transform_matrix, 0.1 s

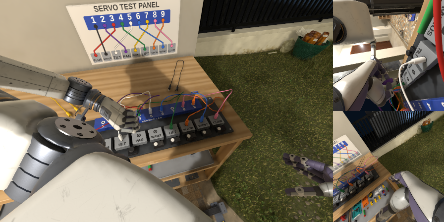R 425 -143 106, -21 82 -53, 98 15 -15, 96, tips 15 -12 123, 21 106 124, 4 106 125, -13 107 122, -28 104 102. L 273 313 112, 74 -38 -55, 43 90 -5, 1, tips 17 -34 106, 19 -56 108, 7 -45 63, -10 -43 56, -22 -42 51. Base. Head 40 50. Camera 108 49 524, 49 41 -77, 64 -77 0
right matrix: 0.042 0.977 -0.207 0.425 0.549 0.151 0.822 -0.143 0.835 -0.148 -0.530 0.106; gripper: 0.096; thumb: 0.015 -0.012 0.123; index: 0.021 0.106 0.124; middle: 0.004 0.106 0.125; ring: -0.013 0.107 0.122; little: -0.028 0.104 0.102
left matrix: -0.520 0.428 0.739 0.273 0.196 0.902 -0.385 0.313 -0.832 -0.055 -0.553 0.112; gripper: 0.001; thumb: 0.017 -0.034 0.106; index: 0.019 -0.056 0.108; middle: 0.007 -0.045 0.063; ring: -0.010 -0.043 0.056; little: -0.022 -0.042 0.051
base: 0.000 0.000 0.000
head: 0.696 0.874

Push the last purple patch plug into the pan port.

right matrix: 0.043 0.977 -0.208 0.426 0.550 0.151 0.822 -0.143 0.834 -0.149 -0.531 0.106
left matrix: -0.486 0.476 0.733 0.265 0.241 0.879 -0.411 0.312 -0.840 -0.023 -0.542 0.077; gripper: 0.000; thumb: 0.019 -0.048 0.098; index: 0.022 -0.042 0.099
head: 0.694 0.873
